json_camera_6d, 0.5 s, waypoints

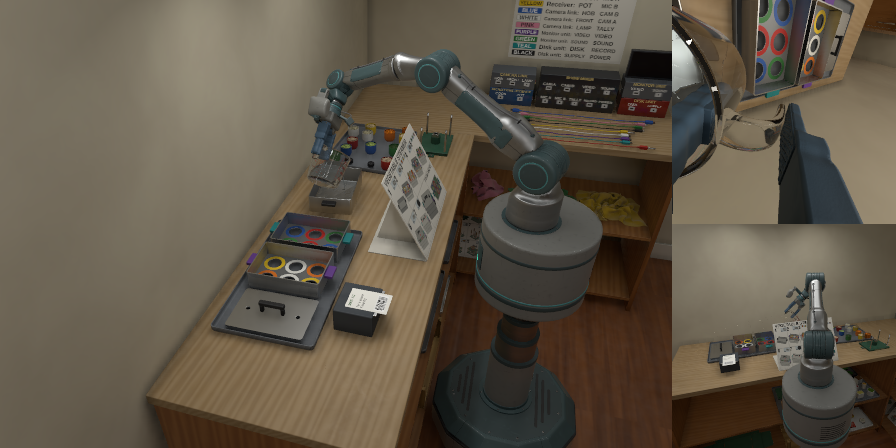R -62 -241 1847, -32 94 -15, -34 -26 -90, 52. Base. Camera 1116, -3 -82 -58
{"arm": {"position": [-0.062, -0.241, 1.847], "rotation": [0.887, 0.237, -0.397, -0.336, -0.262, -0.905], "gripper": 0.052}, "base": [0.000, 0.000, 0.000]}

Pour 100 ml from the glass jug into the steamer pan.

{"arm": {"position": [-0.068, -0.234, 1.840], "rotation": [0.886, 0.242, -0.394, -0.368, -0.148, -0.918], "gripper": 0.043}, "base": [0.000, 0.000, 0.000]}
